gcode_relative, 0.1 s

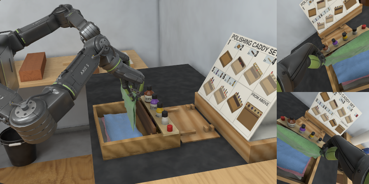R 533 -238 193, 1 6 -100, 100 2 1, 0, tips 16 47 123, 16 61 125, 6 45 63, -10 43 56, -22 42 51. L 529 -21 193, 1 -6 -100, -100 -3 -1, 0, tips 16 -47 122, 16 -62 124, 7 -45 63, -10 -43 56, -22 -42 51. Base. Camera 371 -1125 591, 19 90 -39, 97 -22 -5

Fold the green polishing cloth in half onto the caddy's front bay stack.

T1 G91 G1 X-4.7 Y0.0 Z-0.1
T2 G91 G1 X-4.7 Y0.0 Z0.0
